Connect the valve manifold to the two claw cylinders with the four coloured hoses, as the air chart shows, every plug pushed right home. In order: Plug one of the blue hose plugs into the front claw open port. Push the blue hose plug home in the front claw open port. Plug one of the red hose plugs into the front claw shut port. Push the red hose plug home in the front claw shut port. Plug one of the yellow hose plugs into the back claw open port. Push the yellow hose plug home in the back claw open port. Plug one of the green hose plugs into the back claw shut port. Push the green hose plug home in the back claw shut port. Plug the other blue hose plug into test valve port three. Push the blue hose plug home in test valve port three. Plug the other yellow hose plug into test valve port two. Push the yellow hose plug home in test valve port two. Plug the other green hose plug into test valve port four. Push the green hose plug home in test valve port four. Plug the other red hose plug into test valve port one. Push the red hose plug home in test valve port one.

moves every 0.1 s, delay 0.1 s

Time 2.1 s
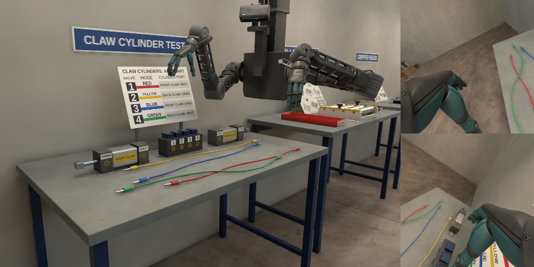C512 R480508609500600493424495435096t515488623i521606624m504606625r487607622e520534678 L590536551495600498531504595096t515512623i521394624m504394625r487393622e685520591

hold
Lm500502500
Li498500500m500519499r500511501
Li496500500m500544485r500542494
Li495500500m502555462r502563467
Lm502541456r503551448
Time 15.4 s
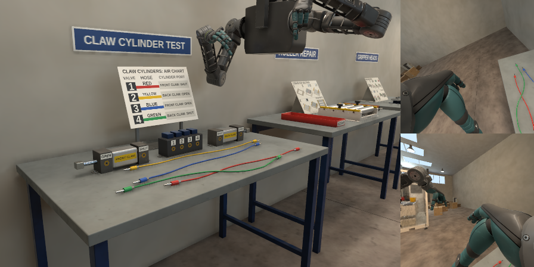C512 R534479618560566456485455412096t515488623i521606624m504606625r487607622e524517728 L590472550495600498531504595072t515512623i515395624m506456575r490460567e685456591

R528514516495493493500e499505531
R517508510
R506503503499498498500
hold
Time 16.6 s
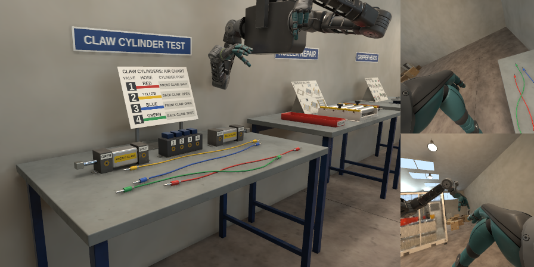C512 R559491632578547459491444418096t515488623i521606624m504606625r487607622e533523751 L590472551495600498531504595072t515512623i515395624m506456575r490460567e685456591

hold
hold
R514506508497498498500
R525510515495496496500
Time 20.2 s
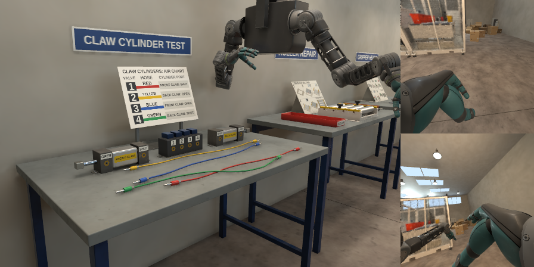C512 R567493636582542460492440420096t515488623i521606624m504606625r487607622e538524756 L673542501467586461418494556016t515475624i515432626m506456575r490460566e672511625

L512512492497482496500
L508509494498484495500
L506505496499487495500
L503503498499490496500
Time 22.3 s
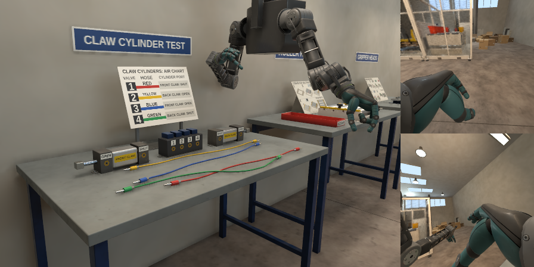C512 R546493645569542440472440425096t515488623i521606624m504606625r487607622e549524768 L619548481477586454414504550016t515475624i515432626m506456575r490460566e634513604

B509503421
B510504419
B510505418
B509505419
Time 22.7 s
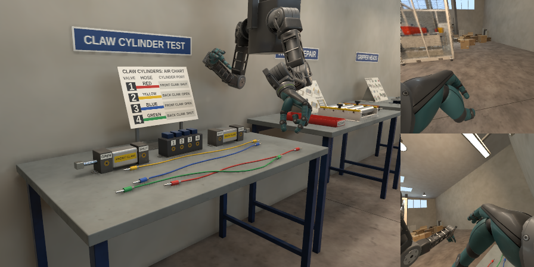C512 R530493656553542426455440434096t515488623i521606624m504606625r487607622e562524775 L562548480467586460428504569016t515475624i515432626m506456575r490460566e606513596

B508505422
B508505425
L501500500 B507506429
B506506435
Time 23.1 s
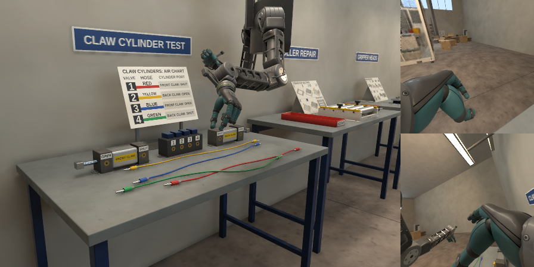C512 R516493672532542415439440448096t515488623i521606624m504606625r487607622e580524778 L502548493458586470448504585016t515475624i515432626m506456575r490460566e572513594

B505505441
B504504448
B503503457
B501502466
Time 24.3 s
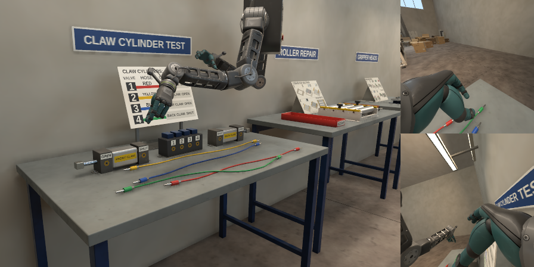C512 R510493688511542410429440464096t515488623i521606624m504606625r487607622e595524777 L455548517452586481470504595016t515475624i515432626m506456575r490460566e548513599

L501495504500492502500
L503488507499489503500
L504480510499486504500
L505473512498483505500
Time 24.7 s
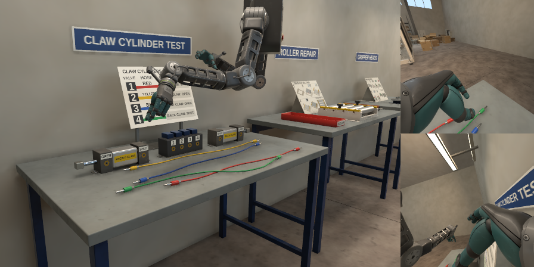C512 R510493688511542410429440464096t515488623i521606624m504606625r487607622e595524777 L455544519452584474457503590016t515475624i515432626m506456575r490460566e546514602

L503469513497482506500
L500469509496483506500
L496472504496483506500e481495504
L492478497496485506500
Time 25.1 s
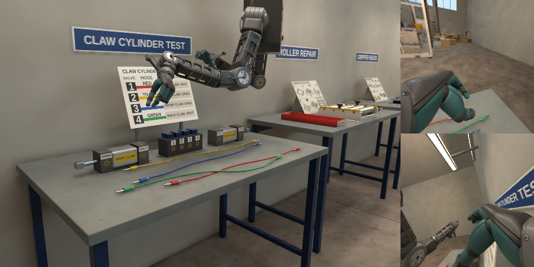C512 R510493688511542410429440464096t515488623i521606624m504606625r487607622e595524777 L457532523453579460438502579016t515475624i515432626m506456575r490460566e541515607

L490486492496487506500
L491494491497490504500
L493498492498493503500
L496499495
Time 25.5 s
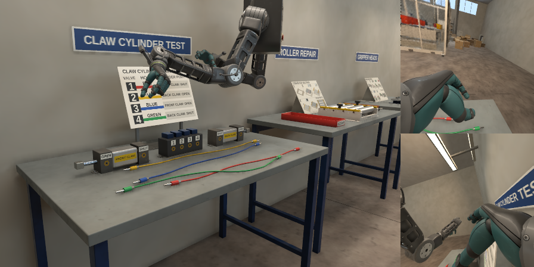C512 R510493688511542410429440464096t515488623i521606624m504606625r487607622e595524777 L453526520456572447423500564016t515475624i515432626m506456575r490460566e531510606

L498499498
hold
hold
hold
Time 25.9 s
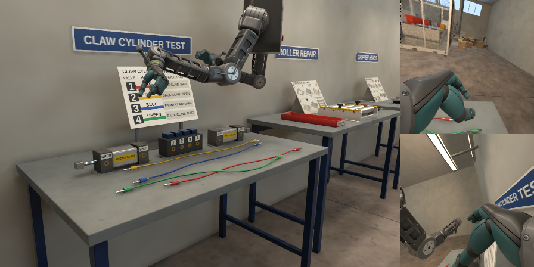C512 R510493688511542410429440464096t515488623i521606624m504606625r487607622e595524777 L452525519456571445422500563016t515475624i515432626m506456575r490460566e531510606

R500502500 L500503500
R500506500e500506500 L500507500e500506500
R500511500e500512500 L500511501e500512499
R500515500e499517500 L500515501e500517499
R500518500e500519500 L500518500e500519500
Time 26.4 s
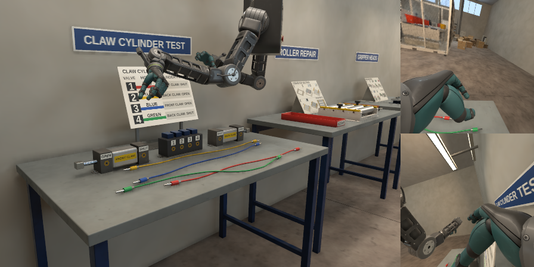C512 R510497688511542410429440464096t515488623i521606624m504606625r487607622e595528777 L452529519456571446422500563016t515475624i515432626m506456575r490460566e531514606

R500522500e501521500 L500523500e500521500
R500526500e502521500 L501526500e500522501
R500525500e502521500 L500525500e500521501
R500522500e501520500 L500521500e500520500
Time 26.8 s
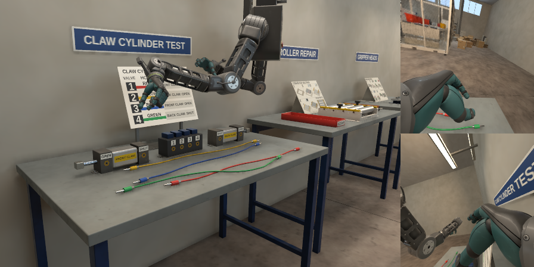C512 R510505688511542410429440464096t515488623i521606624m504606625r487607622e595535777 L452538519456571446422500563016t515475624i515432626m506456575r490460566e531521606

R500520500e500520500 L500519500e500520499
R500521500e500520500 L500520500e500520500
R500520500e500520500 L500520500e499520500
R500520500e500520500 L500520500e499520500
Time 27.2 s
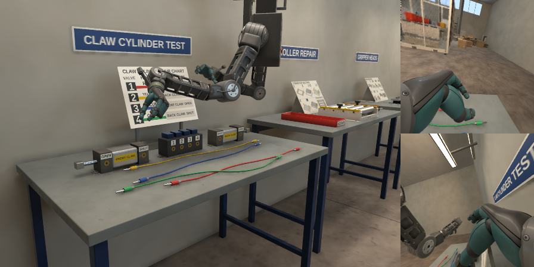C512 R510516688511542410429440464096t515488623i521606624m504606625r487607622e596546777 L452548519456571446422500563016t515475624i515432626m506456575r490460566e531532606

R500519500e500520500 L500519500e500520499
R500519500e500520500 L500519500e500520499
R500519500e499520500 L500519500e499520500
R500521500e500520501 L500521500e499520500
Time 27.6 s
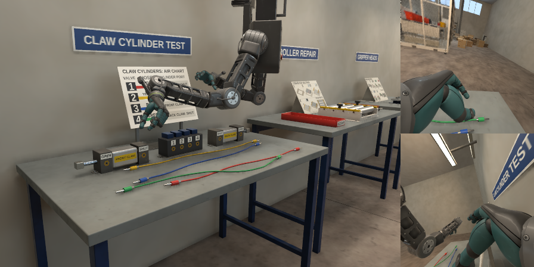C512 R510524688511542410429440464096t515488623i521606624m504606625r487607622e595554777 L452556519456571445422500563016t515475624i515432626m506456575r490460566e531541606

R500520500e500520501 L500521500e500520500
R500520500e500520500 L500520500e500520499
R500519500e500521500 L500519500e500520499
R500520500e500521500 L500520500e499521500
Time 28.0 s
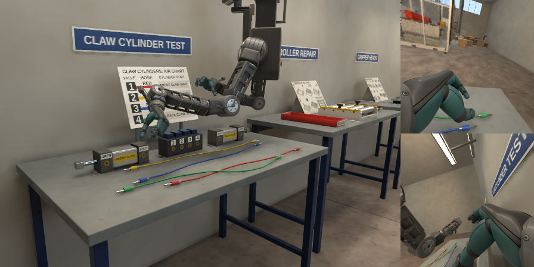C512 R510532688511542410429440464096t515488623i521606624m504606625r487607622e595561777 L452564519456571446422500563016t515475624i515432626m506456575r490460566e531547606

R500521500e500521500 L500521500e499521500
R500522500e500521500 L500522500e500521500
R500521500e500521500 L500521500e500521500
R500520500e500521500 L500520500e500521500
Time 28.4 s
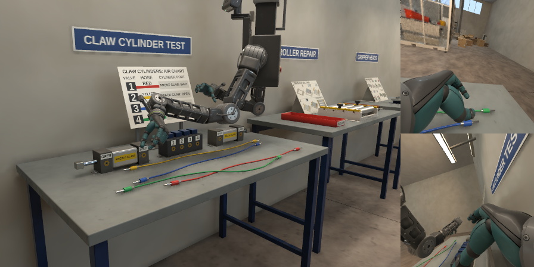C512 R510541688511542410429440464096t515488623i521606624m504606625r487607622e595570777 L452573519456571446422500563016t515475624i515432626m506456575r490460566e531556606

R500521500e500521500 L500521500e500521500
R500521500e500521500 L500521500e500521500
R500520500e500521500 L500520500e500521500
R500521500e500521500 L500520500e500521500
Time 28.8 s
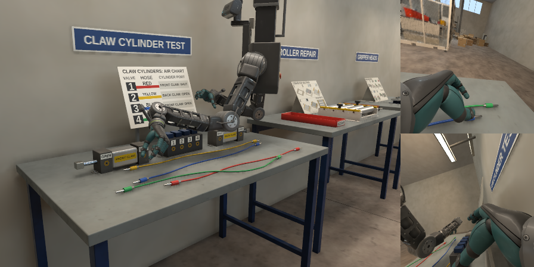C512 R510550688511542410429440464096t515488623i521606624m504606625r487607622e595579777 L452582519456571446422500563016t515475624i515432626m506456575r490460566e531565606

R500520500e500521500 L500520500e499521500
R500519500e499521500 L500519500e499520500
R500516500e498521500 L500516500e499520499
R500512500e498517500 L500512500e499516499
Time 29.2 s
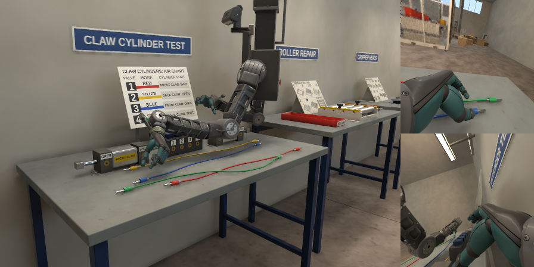C512 R510559688511542410429440464096t515488623i521606624m504606625r487607622e595588777 L452591519456571446422500563016t515475624i515432626m506456575r490460566e531574606

R500507500e499510500 L500507500e500509499
hold
hold
hold
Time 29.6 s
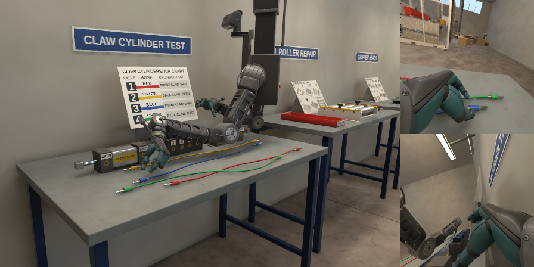C512 R510562688511542410429440464096t515488623i521606624m504606625r487607622e595593777 L452594519456571445422500563016t515475624i515432626m506456575r490460566e531579606

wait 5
R500500500 L500501499
L499503498500502500500
L499504497500503500500
L500505496500503500500
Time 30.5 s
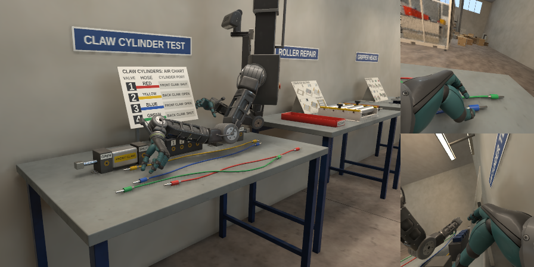C512 R510562688511542410429440464096t515488623i521606624m504606625r487607622e595593777 L452595519455571446423500564016t515475624i515432626m506456575r490460566e531579605

L500505496500503500500
L500505497500503500500
L500505497500503500500
L499505497500503500500
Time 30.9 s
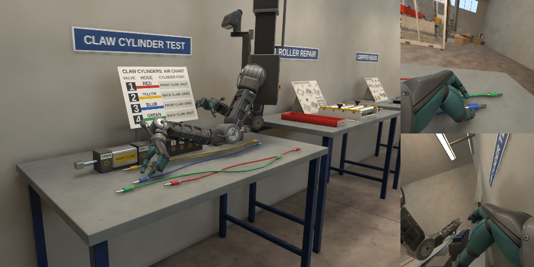C512 R510562688511542410429440464096t515488623i521606624m504606625r487607622e595593777 L451597517453571448426500567016t515475624i515432626m506456575r490460566e533579605

L498504497
L497504497
L497504497
L497504497
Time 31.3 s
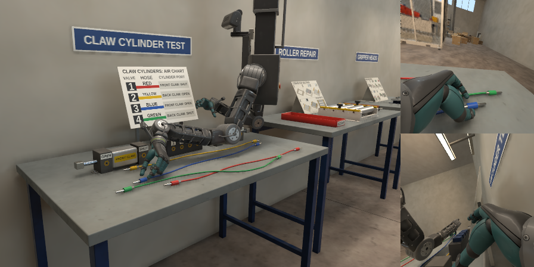C512 R510562688511542410429440464096t515488623i521606624m504606625r487607622e595593777 L451599516452571449428500569016t515475624i515432626m506456575r490460566e533579604

L498503498
L499504499
L500505500
L500505500
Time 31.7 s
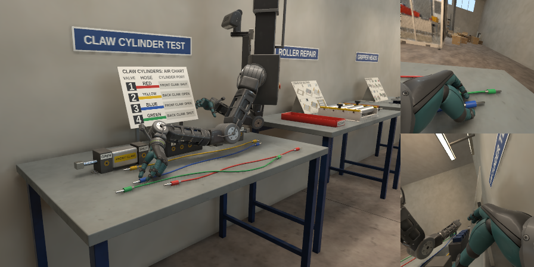C512 R510562688511542410429440464096t515488623i521606624m504606625r487607622e595593777 L450601515452571449428500569016t515475624i515432626m506456575r490460566e532579604

L500505500
L500504500
L500500500
hold
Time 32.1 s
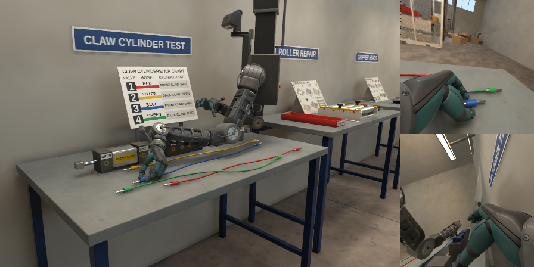C512 R510562688511542410429440464096t515488623i521606624m504606625r487607622e595593777 L450602515451571449428500569016t515475624i515432626m506456575r490460566e532579604

hold
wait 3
Lt500498500i500504500
L501500500t500495500i500506500
Li500506500
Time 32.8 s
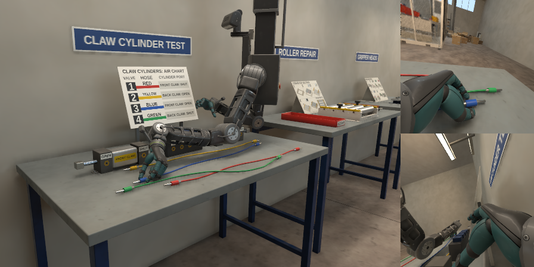C512 R510562688511542410429440464096t515488623i521606624m504606625r487607622e595593777 L450602515452571449428500569012t515473624i515435626m506456575r490460566e532579604

L500501500t500495500i501507500
Lt500496500i501507500
Lt500496500i501507500
Lt499498499i500504498
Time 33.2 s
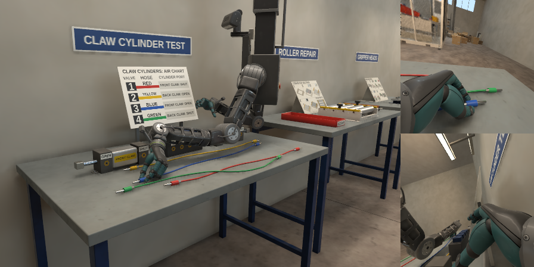C512 R510562688511542410429440464096t515488623i521606624m504606625r487607622e595593777 L450602515452571449428500569006t516469625i516441626m506456575r490460566e532579604

Lt501486496i503515494m500500498r500500498
Lt502475490i505525488m500500497r500500497
Lt502478492i504520491m500500497
Lt501486495i502512495m500500497r500500497
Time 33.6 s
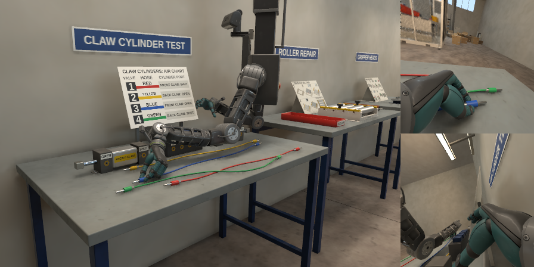C512 R510562688511542410429440464096t515488623i521606624m504606625r487607622e595593777 L450602515451571449428500569003t516468624i516443625m506456572r490459564e532579604

Lt501487496i499513495m500500497r500500497
Lt501485495i494515494m500500497
Lt502487496i500515494m500500497r500500497
Lm500500497
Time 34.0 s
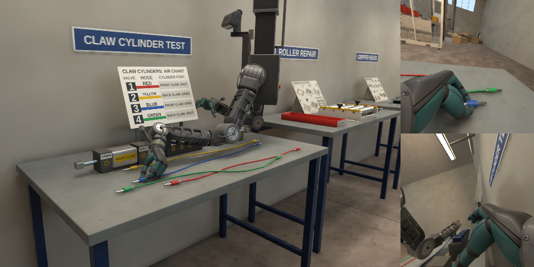C512 R510562688511542410429440464096t515488623i521606624m504606625r487607622e595593777 L450602515451571449428500569003t515467624i516442626m506456569r490459561e532579604

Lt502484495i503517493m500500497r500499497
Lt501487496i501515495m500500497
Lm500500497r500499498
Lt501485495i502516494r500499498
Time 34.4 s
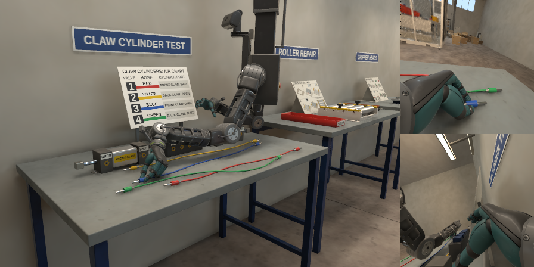C512 R510562688511542410429440464096t515488623i521606624m504606625r487607622e595593777 L450602515451571449428500569004t515468624i516443626m506456565r490458557e532579604

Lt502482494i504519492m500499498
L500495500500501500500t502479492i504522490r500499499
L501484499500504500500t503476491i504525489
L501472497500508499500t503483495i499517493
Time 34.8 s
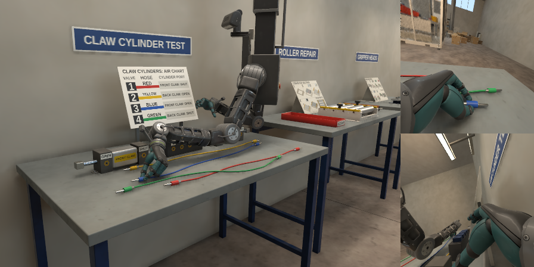C512 R510562688511542410429440464096t515488623i521606624m504606625r487607622e595593777 L450600515451571450429500570003t513467624i519444626m506455563r490457556e532579604

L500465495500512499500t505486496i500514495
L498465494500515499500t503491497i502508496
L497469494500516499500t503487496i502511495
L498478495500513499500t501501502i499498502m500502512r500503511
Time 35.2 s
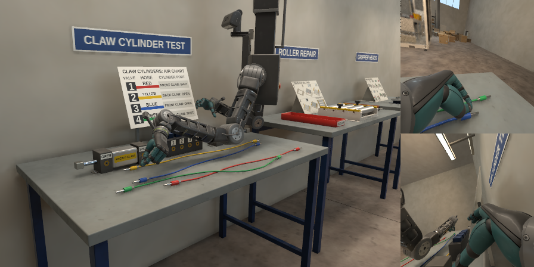C512 R510562688511542410429440464096t515488623i521606624m504606625r487607622e595593777 L449586513444572460443501582000t514461622i518451623m506455563r490457556e536579601

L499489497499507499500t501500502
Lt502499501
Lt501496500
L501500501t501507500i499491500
